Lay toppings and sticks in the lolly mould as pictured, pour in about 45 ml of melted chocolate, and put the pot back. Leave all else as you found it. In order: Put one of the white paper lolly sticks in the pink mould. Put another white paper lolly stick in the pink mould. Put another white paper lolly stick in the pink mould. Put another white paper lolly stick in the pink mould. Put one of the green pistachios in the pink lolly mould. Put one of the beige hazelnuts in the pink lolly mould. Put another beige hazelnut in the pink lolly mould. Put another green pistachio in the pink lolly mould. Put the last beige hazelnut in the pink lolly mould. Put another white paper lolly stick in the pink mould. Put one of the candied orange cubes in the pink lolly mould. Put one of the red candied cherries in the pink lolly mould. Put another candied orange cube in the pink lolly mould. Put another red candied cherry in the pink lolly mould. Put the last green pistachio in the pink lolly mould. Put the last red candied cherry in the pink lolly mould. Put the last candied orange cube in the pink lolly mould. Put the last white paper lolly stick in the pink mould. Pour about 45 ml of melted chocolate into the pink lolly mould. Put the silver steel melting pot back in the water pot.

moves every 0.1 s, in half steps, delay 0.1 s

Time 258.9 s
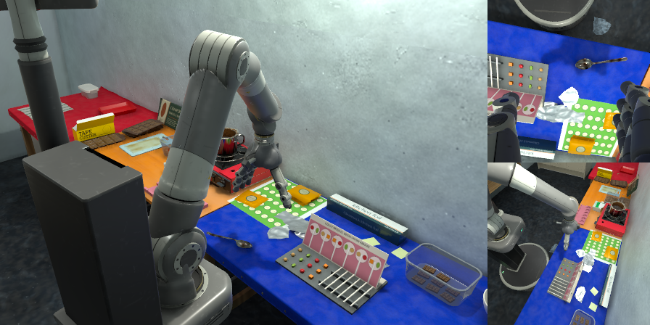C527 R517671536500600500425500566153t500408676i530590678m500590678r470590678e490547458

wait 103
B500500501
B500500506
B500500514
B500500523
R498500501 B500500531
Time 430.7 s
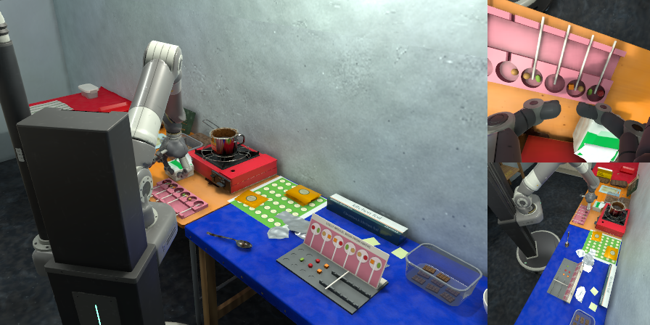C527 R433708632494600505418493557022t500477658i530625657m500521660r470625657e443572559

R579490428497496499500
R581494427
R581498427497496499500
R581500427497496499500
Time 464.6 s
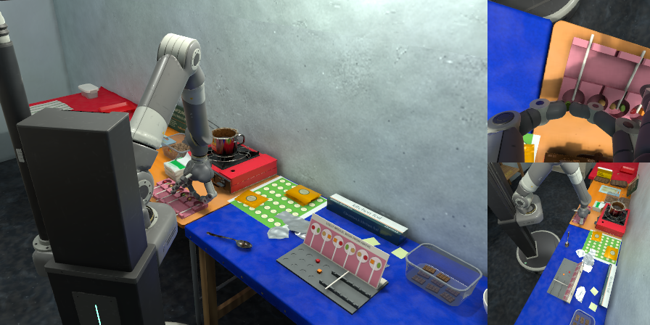C527 R458718599495600504420493559003t500484658i530613666m500511660r470613666e458564544

R499522498
R500512500
Rt500501500m500497499
Rm500499500
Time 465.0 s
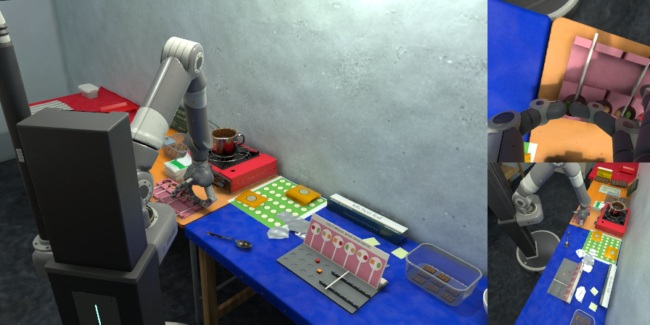C527 R458722599494600504419493559003t500484658i530613666m500511660r470613666e460567547

Rt500499500m500501500
Rt500498500m500503500
Rt500496500m500504500
Rt500494500i500505496m500509500r500505496
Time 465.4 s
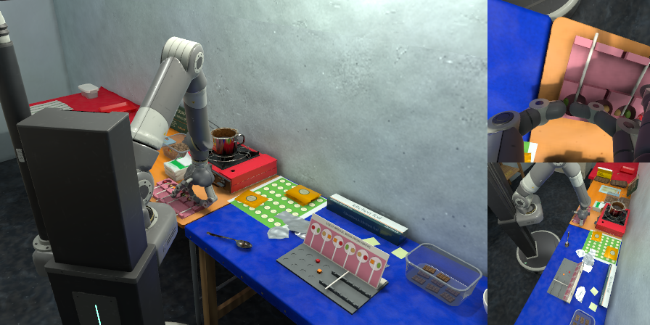C527 R458722599494600504419493559006t500483658i530613666m500512660r470613666e460567547

Ri500508494m500507500r500509494
Ri500509493r500509493
Ri500507495r500506495
Ri500504496r500502498
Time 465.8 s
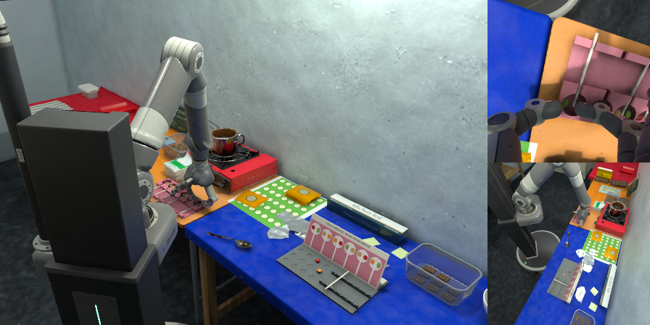C527 R458722599494600504419493559018t500478658i530621660m500519660r470621660e460567547

Ri500502498r500503497
Rr500503497
Rr500503497
Rr500503497
Rr500503497
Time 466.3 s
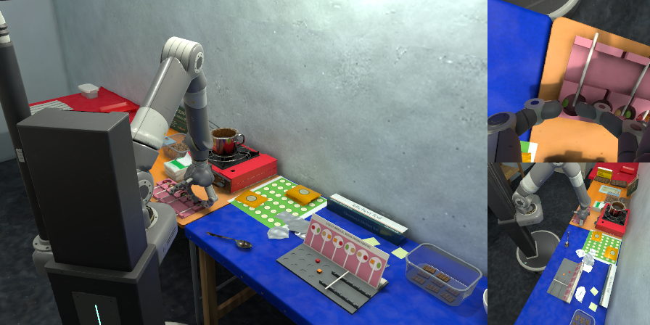C527 R458722599494600504419493559019t500478658i530624657m500520661r470617663e460567547

R500496500
R503482496
R509466491t500499500m500502500r500506495
R530458475r500506495
R553456457
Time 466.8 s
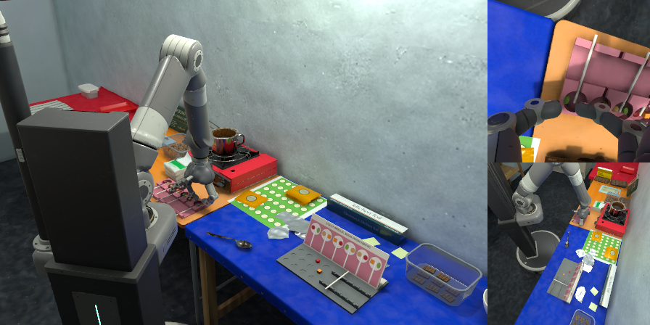C527 R459718598494600504419493559019t500478658i530624657m500520661r470616665e459564544

R570458443500502500500r500505496
R577462437r500505496
R580472436r500505496
R584482434r500504496
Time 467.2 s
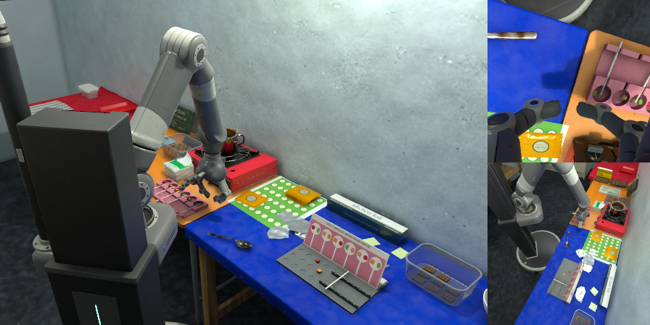C527 R473708587494600505420493559021t500477658i530624657m500521661r470621661e464557530

R585490431497500499500
R584496430r500503497
R585500431r500505496
R586500433499502498500
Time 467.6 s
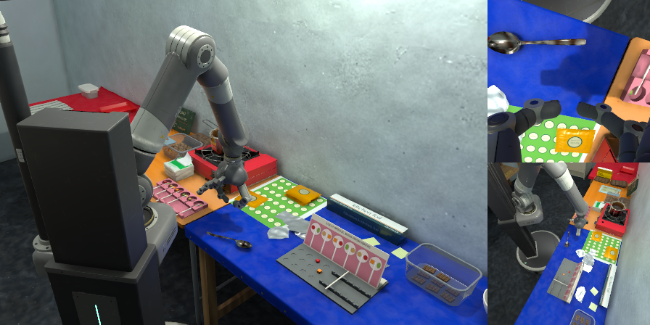C527 R492706571495600504420493559022t500477658i530624657m500521661r470621660e470556518

R585500431r500503497
R583500432
R583500432
R585500431496500497500
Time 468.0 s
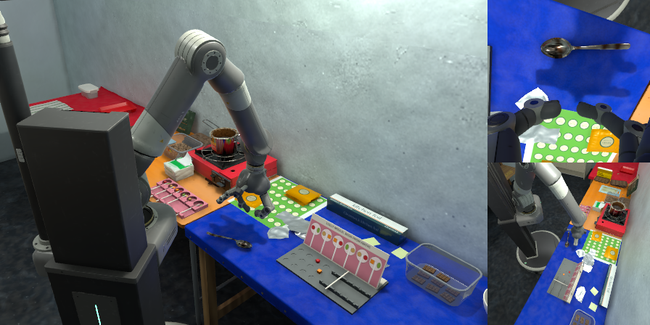C527 R511706556495600504420494560022t500477658i530624657m500521661r470625657e477557509

R586500433
R584504434499502498500
R585508431
R583514432
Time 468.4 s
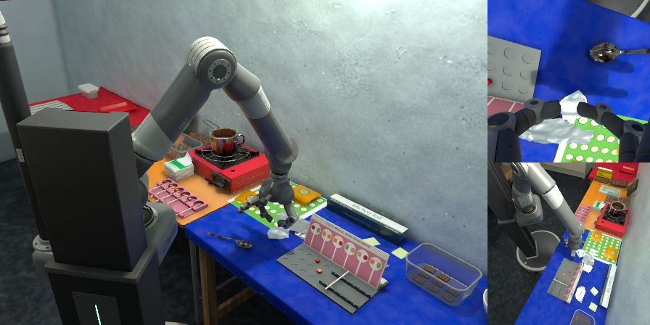C527 R530706541496600503420495560022t500477658i530624657m500521661r470625656e484560501

R582522435
R580530436
R575538438499502498500
R567542444
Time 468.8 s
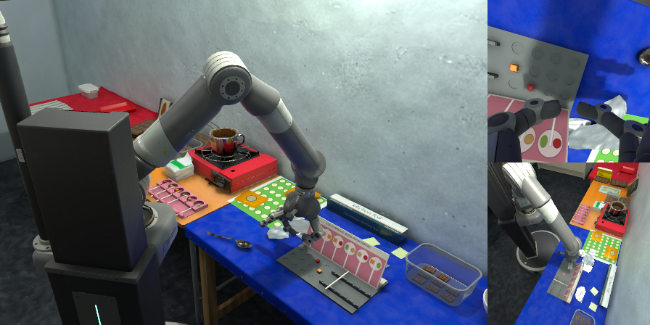C527 R548711526496600503420495560022t500477658i530624657m500521661r470625656e493568493

R551534458498500496500
R534522473
R515510489
hold
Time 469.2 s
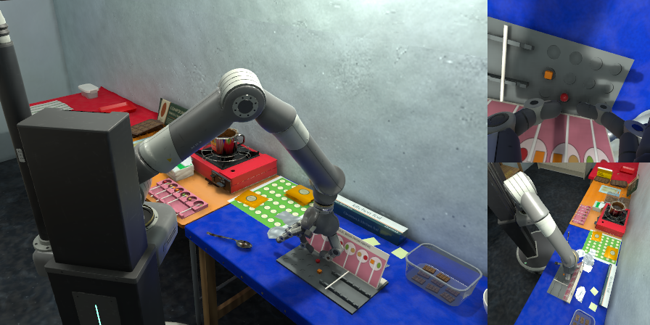C527 R560718517497600502420496560022t500477658i530624657m500521661r470625656e501576489

hold
hold
R500514500
R500526500
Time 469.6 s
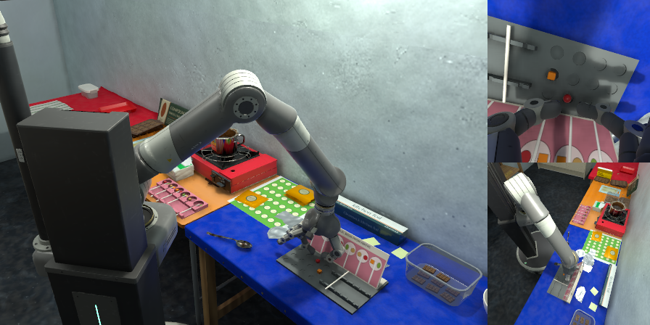C527 R561719516497600502421496561022t500477658i530624657m500521661r470625656e501576489

R500528500
R500522500
R501512502
hold
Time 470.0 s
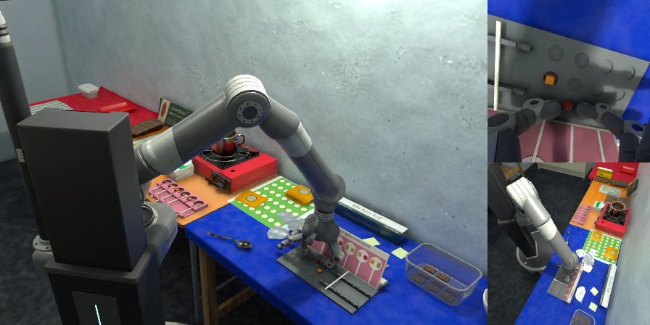C527 R561724516497600502420496561022t500477658i530624657m500521661r470625656e504580490

hold
Rt500504500m500495500
Rt500505500m500494500
hold
